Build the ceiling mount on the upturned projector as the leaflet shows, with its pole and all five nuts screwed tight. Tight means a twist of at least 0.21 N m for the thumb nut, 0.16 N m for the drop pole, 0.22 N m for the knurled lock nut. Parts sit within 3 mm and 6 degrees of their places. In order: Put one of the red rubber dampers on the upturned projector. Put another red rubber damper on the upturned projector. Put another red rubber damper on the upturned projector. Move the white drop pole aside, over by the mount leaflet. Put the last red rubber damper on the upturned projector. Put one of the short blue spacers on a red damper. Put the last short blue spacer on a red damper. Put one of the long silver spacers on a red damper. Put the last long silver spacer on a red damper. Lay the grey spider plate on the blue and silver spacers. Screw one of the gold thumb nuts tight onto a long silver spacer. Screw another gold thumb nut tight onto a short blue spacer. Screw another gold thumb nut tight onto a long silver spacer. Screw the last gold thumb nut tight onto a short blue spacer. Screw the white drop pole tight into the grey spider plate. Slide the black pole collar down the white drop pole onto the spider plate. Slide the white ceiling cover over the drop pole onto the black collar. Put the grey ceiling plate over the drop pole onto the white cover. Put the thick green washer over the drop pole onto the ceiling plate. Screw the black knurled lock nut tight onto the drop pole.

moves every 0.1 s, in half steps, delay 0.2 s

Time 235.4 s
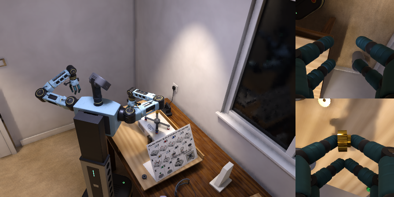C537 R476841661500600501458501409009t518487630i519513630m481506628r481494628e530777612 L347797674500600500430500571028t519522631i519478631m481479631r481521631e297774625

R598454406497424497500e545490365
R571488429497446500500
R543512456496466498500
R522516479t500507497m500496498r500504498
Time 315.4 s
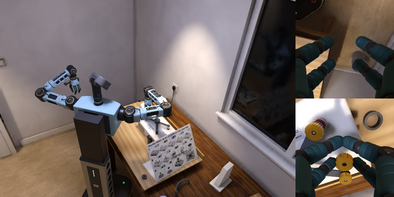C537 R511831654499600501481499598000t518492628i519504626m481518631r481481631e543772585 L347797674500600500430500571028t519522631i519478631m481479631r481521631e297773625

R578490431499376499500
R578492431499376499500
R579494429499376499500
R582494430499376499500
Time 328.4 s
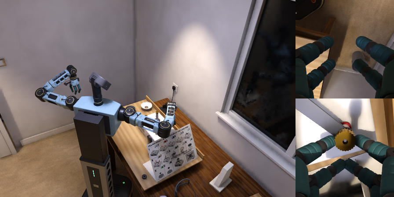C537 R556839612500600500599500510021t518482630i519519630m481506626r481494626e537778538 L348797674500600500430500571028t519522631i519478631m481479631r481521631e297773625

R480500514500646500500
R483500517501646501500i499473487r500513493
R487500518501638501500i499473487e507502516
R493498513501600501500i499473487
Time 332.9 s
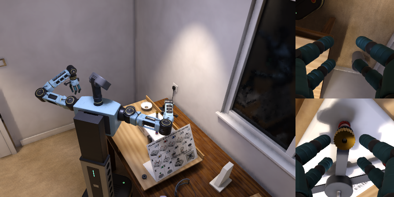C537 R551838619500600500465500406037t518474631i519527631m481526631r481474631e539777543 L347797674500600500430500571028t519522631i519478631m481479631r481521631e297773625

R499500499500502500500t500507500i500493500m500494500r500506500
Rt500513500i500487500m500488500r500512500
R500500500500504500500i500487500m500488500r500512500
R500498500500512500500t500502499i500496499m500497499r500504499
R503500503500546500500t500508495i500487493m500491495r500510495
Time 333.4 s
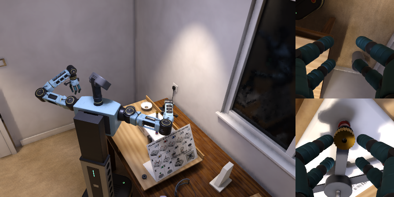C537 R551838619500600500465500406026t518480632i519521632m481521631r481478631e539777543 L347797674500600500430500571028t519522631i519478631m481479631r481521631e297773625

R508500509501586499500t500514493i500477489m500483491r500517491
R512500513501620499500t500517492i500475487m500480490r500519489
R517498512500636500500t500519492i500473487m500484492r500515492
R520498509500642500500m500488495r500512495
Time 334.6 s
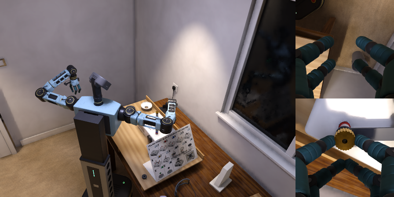C537 R558839621500600500417500556021t518482630i519519631m481506627r481494626e540777546 L348797674500600500430500571028t519522631i519478631m481479631r481521631e297773625

R502498476500644500500e490504481
R498498474500644500500e491508479
R493498476500644500500
R489498477500646500500
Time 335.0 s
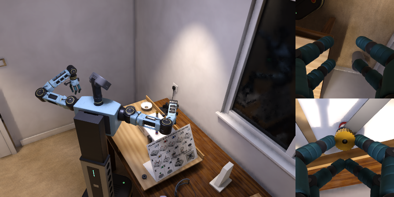C537 R560839618500600500484500599021t518482630i519519631m481506627r481494626e539777544 L348797674500600500430500571028t519522631i519478631m481479631r481521631e297773625

R485498478500646500500
R481498483500646500500
R478498485500646500500t501518493i499472486m500488493e492506486
R476498490501646501500e493508487
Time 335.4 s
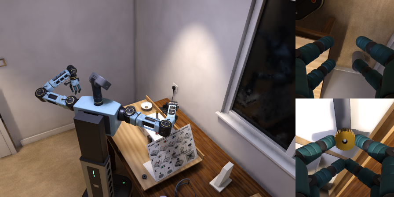C537 R559839614500600500561500579021t518482630i519519631m481506627r481494626e538778541 L348797674500600500430500571028t519522631i519478631m481479631r481521631e297773625

R476498495501646501500e495510491
R475498499501646501500
R476498504500646500500
R477498508500646500500
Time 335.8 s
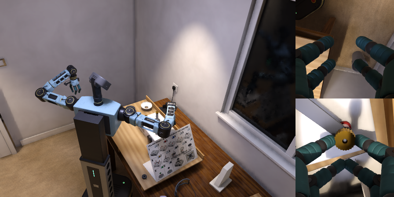C537 R556839612500600500599500510021t519482630i519519631m481505626r481494626e537778538 L348797674500600500430500571028t519522631i519478631m481479631r481521631e297773625

R480498514500646500500
R483498517501646501500e505502511
R487498518501638501500e507504513
R493498513503600500500
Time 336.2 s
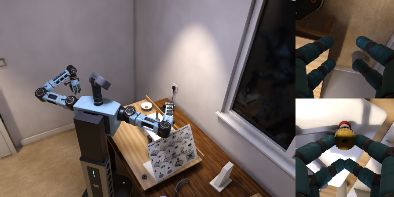C537 R552839613500600500575499434021t519482630i519519631m481505626r481494626e537778539 L347797674500600500430500571028t519522631i519478631m481479631r481521631e297772625

R496498507500556500500
R499498501
hold
hold
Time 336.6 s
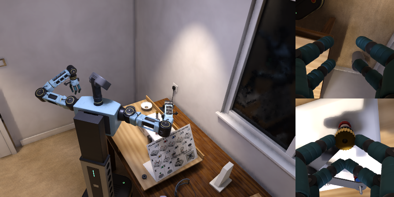C537 R551839616500600500523500403021t519482630i519519631m481505626r481494626e538778540 L348797674500600500430500571028t519522631i519478631m481479631r481521631e297773625

hold
Rt500509497i500485494m500494497r500506497
R500498497501490499500t499500500i500499500m500499500r500499500
R502498490501454499500t500498500i500502500m500502500r500498500
R505498485501412499500t500496500i500504500m500504500r500496500
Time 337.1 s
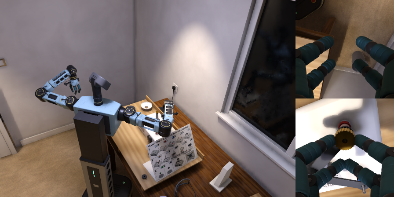C537 R551839616500600500521500402022t519481630i519519631m481506627r481494627e538778541 L347797674500600500430500571028t519522631i519478631m481479631r481521631e297773625

R509500480500378500500t500492500i500507500m500513502r500488502
R513500482500362500500t500492500i500507500m500515503r500486503e493502487
R517500483500356500500t500497500i500503499m500514503r500487503e496502493
R521498488500356500500i500501499m500509502r500491502e496506493
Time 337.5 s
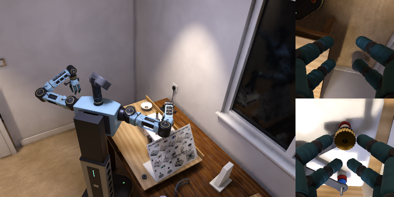C537 R552839614500600500563500423034t519475630i519525631m481513628r481486628e537778539 L347797674500600500430500571028t519522631i519478631m481479631r481521631e297773625

R521498491499354499500i500499500m500506502r500494502
R521498496499354499500r500496501
R521500502499354499500t500500501
R520500506500356500500
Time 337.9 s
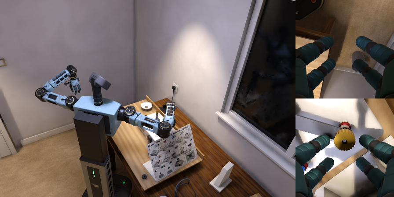C537 R555839612500600500600500493037t519473630i519527631m481525631r481475631e536779538 L348797674500600500430500571028t519522631i519478631m481479631r481521631e297772625

R518500510500356500500e507502516
R517498514500354500500
R514498517500354500500
R510498519500354500500
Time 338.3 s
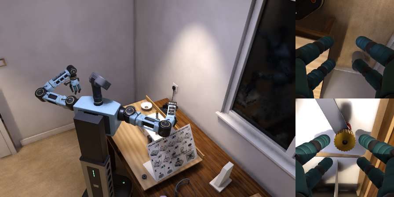C537 R559839614500600500574500567037t519473631i519526631m481526631r481474631e537777540 L347797674500600500430500571028t519522631i519478631m481479631r481521631e297772625

R502498520500354500500
R498498521501354499500
R494498520501354499500
R491500520501356499500
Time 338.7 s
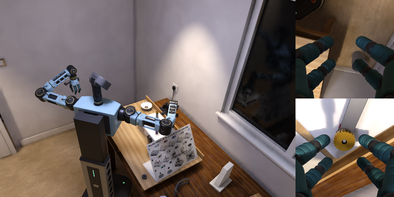C537 R560839617500600500501500600037t519473631i519526631m481526631r481474631e539777543 L348797674500600500430500571028t519522631i519478631m481479631r481521631e297773625

R487500518499356499500e505502517
R483500514499356499500e501506513
R479498512500354500500
R476498507500354500500
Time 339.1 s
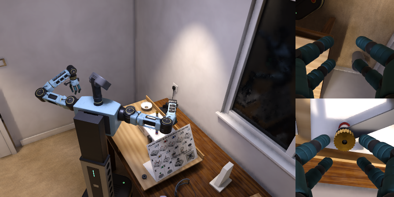C537 R559839620500600500428500569037t519473631i519526631m481526631r481474631e540776546 L347797674500600500430500571028t519522631i519478631m481479631r481521631e297773625

R476498501500354500500
R475498497500354500500
R476498492500356500500
R478500488500356500500
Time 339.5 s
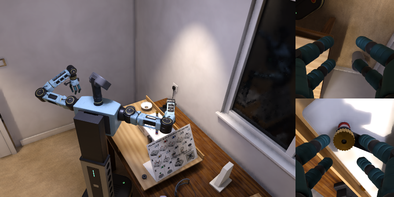C537 R555839622500600500400500495037t519473631i519526631m481526631r481474631e540777547 L348797674500600500430500571028t519522631i519478631m481479631r481521631e297773625

R482500484500356500500e492504486
R485500481500362500500e492508480
R490498484500400500500
R493498490500444500500
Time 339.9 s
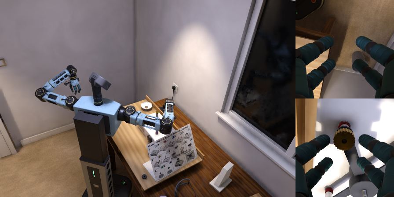C537 R552839620500600500435500424037t519473631i519526631m481526631r481474631e540776545 L347797674500600500430500571028t519522631i519478631m481479631r481521631e297773625

R497498494500478500500
R499500499
hold
hold
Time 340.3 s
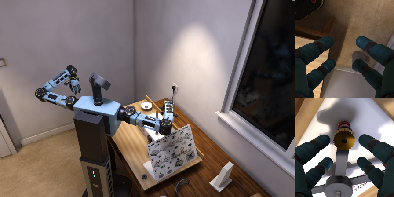C537 R551839619500600500464500407037t519473631i519526631m481526631r481474631e539777543 L347797674500600500430500571028t519522631i519478631m481479631r481521631e297773625

Rt500513500i500488500m500488500r500512500
R500498497500502500500
R499498499500504500500t500509500i500489500m500489500r500511500
R500498500500510500500t500504497i500493497m500494497r500505498
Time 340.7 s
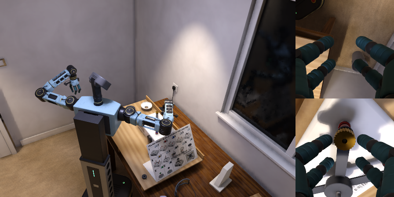C537 R551839619500600500465500406026t519480632i519521631m481521632r481479631e539777543 L347797674500600500430500571028t519522631i519478631m481479631r481521631e297773625

R503500503500546500500t500511494i500483492m500487493r500512494
R507500510500586500500t500517492i500476488m500481490r500518490
R512498513500620500500i500475488m500483491r500517491
R515498513500636500500t500520492i500473487m500487493r500513493
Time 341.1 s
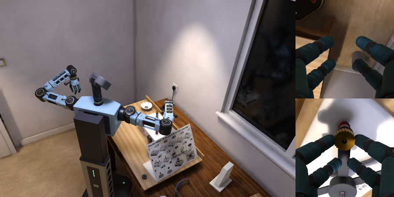C537 R551839619500600500453500412022t519481631i519519631m481508627r481491628e539777544 L348797674500600500430500571028t519522631i519478631m481479631r481521631e297773625

R520498509501642499500
R521498505501644499500
R521498499501646499500
R521498496500646500500e500504503
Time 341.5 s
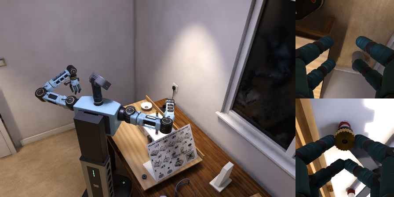C537 R554839622500600500405500468021t518482631i519519631m481505626r481494626e540776546 L348797674500600500430500571028t519522631i519478631m481479631r481521631e297773625

R520498492500646500500e499504501
R519498488500646500500e496508496
R516498482500646500500
R513498479500646500500
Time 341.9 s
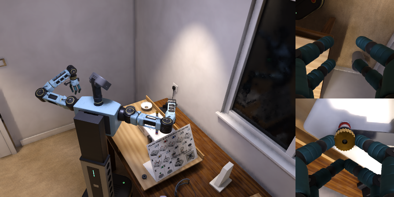C537 R558839621500600500412500547021t518482631i519519631m481505626r481494626e540777547 L348797674500600500430500571028t519522631i519478631m481479631r481521631e297773625

R508498476500646500500
R503498475500646500500
R499498476500644500500
R493498476500644500500e490506481
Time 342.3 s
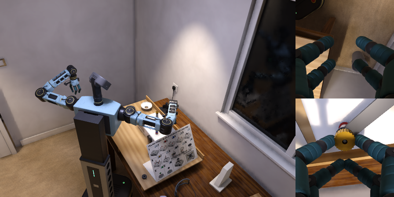C537 R560839618500600500474500597021t518482631i519519631m481505626r481494626e540777545 L348797674500600500430500571028t519522631i519478631m481479631r481521631e297773625

R489498477500644500500e491506479
R485498478500646500500e490510481
R482498481501646501500
R478498485501646501500
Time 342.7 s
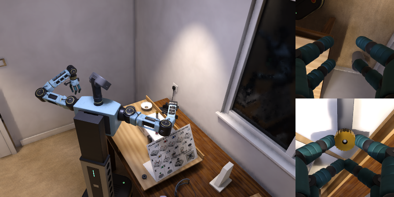C537 R560839614500600500552500585021t518482630i519519631m481505626r481494626e538777541 L348797674500600500430500571028t519522631i519478631m481479631r481521631e297773625

R476498490501646501500
R475498494500646500500e495506491
R475498499500646500500
R476498504500646500500
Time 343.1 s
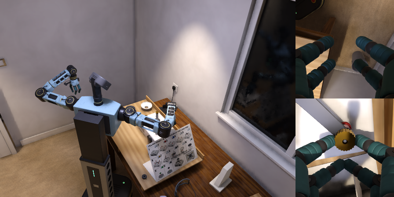C537 R556839612500600500598500520021t518482630i519519631m481505626r481494626e537778539 L348797674500600500430500571028t519522631i519478631m481479631r481521631e297773625

R477498508501646501500t500518493i499472487
R481498512501646501500
R484498515501646501500e505502511
R487498518500638500500
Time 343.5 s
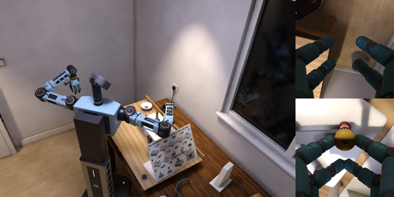C537 R553839613500600500582500442021t518482631i519519631m481505626r481494626e537778538 L347797674500600500430500571028t519522631i519478631m481479631r481521631e297772625

R493498513500600500500
R496498507500556500500
hold
hold
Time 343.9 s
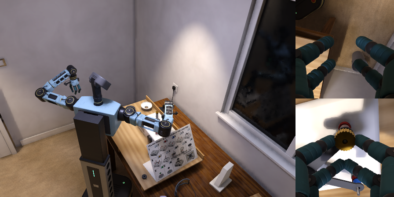C537 R551839616500600500526500403021t518482631i519519631m481505626r481494626e538778540 L348797674500600500430500571028t519522631i519478631m481479631r481521631e297773625

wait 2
Rt500509497i499485494m500494497r500507497
R499498496500490500500t500499500i500499500m500501500r500501500
R502498490500454500500t500498500i500502500m500502500r500498500
R505498485500412500500t500496500i500504500m500504500r500496500
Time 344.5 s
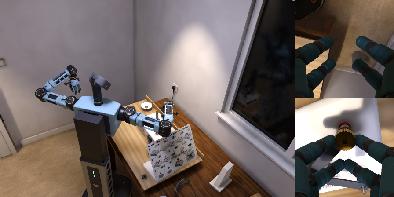C537 R551839616500600500521500402021t518482631i519519631m481505626r481494626e538778541 L348797674500600500430500571028t519522631i519478631m481479631r481521631e297773625

R509500480500378500500t500493500i500508500m500512502r500488502e493502487
R513500482500362500500t500492500m500515503r500486503e493506487
R517500483500356500500t500497500i500503500m500514504r500487503
R521500488500354500500m500510503r500491502
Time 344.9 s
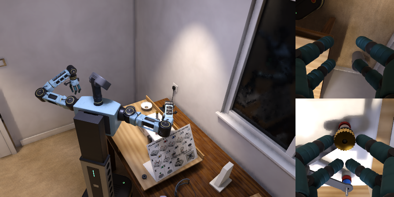C537 R552839614500600500556500417031t518477631i519524631m481510627r481489627e537778539 L347797674500600500430500571028t519522631i519478631m481479631r481521631e297773625

R523498492500354500500r500494502
R521498496500354500500m500504501
R520498500500356500500e503500506
R520498506501356499500e505500511
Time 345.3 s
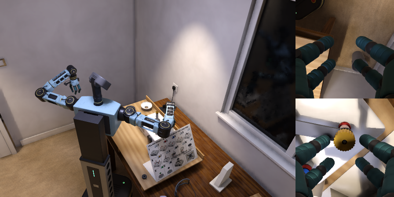C537 R555839612500600500599500483037t518473631i519527631m481524631r481476630e537778538 L348797674500600500430500571028t519522631i519478631m481479631r481521631e297773625

R518500510500354500500r500499500e507500513
R517500514500354500500e508500517
R512500516500354500500
R508498520500354500500
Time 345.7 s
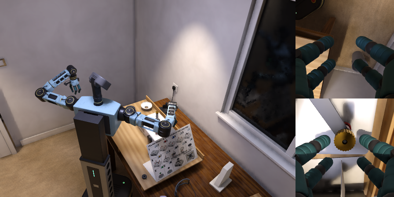C537 R558839613500600500580500560037t518474631i519527631m481526631r481474631e537778540 L347797674500600500430500571028t519522631i519478631m481479631r481521631e297773625

R504498521501354499500
R498498521501354499500
R495498521501356499500
R490500518500356500500
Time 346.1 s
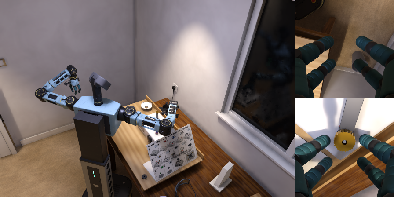C537 R560839616500600500511500599037t518474631i519527631m481526631r481473631e539777543 L348797674500600500430500571028t519522631i519478631m481479631r481521631e297773625

R487498518500356500500
R481498515500354500500e503502514
R479498512501354499500e501504507
R476498507501354499500e500506503
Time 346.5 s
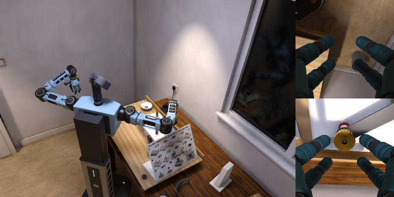C537 R559839620500600500435500576037t518474631i519527631m481526631r481473631e540776546 L348797674500600500430500571028t519522631i519478631m481479631r481521631e297773625

R476500501501354499500
R476500495499354499500
R478498491500356500500
R478498488500356500500
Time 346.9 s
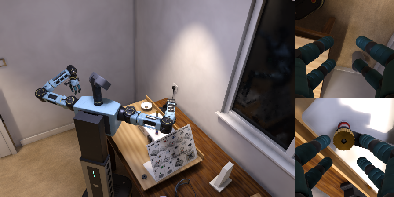C537 R556839622500600500400500504037t518474631i519527631m481526631r481473631e540777547 L348797674500600500430500571028t519522631i519478631m481479631r481521631e297773625

R481500483500356500500
R483500483500362500500e490508484
R490500484500400500500e495506486
R495498491500444500500
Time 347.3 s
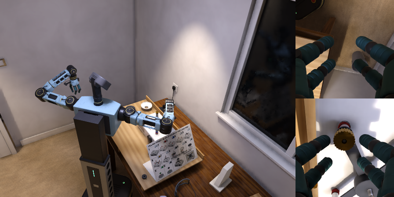C537 R552839620500600500428500430037t518474631i519527631m481526631r481473631e540776545 L347797674500600500430500571028t519522631i519478631m481479631r481521631e297773625

R499498496500478500500
hold
hold
hold
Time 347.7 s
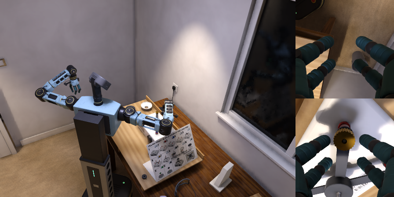C537 R551839619500600500465500407037t518474631i519527631m481526631r481473631e539777543 L347797674500600500430500571028t519522631i519478631m481479631r481521631e297772625

R497500497t500511500i500488500m500488500r500512500
R497500497500502500500
R499500499500504500500t500511500i500488500m500489500r500512500
R500500500500512500500t500504498i500493497m500494497r500506497
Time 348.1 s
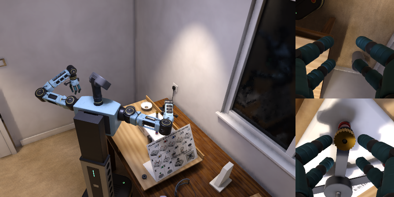C537 R551839619500600500465500406027t518479631i519522631m481521631r481478631e539777543 L347797674500600500430500571028t519522631i519478631m481479631r481521631e297772625

R501500504500546500500t500510495i500483492m500487493r500513493
R505500509500586500500t500516492i500473486m500479488r500520488
R511498512500618500500t500517493i500474488r500517491
R515498513500634500500t501519493i500473488m500487494r500513494
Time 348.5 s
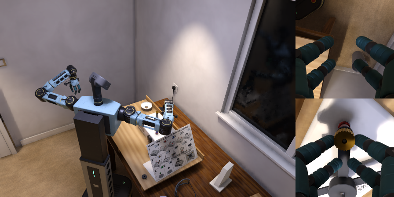C537 R551839619500600500453500412022t518481631i519519631m481508627r481492627e539777544 L347797674500600500430500571028t519522631i519478631m481479631r481521631e297773625

R518498510500642500500
R521498505501644499500e503502511
R521498499501644499500e501504507
R521498493500644500500e500506503
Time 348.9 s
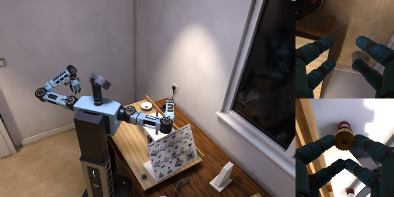C537 R554839622500600500406500467021t519481630i519518631m481505626r481494626e540776546 L348797674500600500430500571028t519522631i519478631m481479631r481521631e297773625

R521498491500644500500
R519498485500646500500
R516498482500646500500
R510498479500644500500
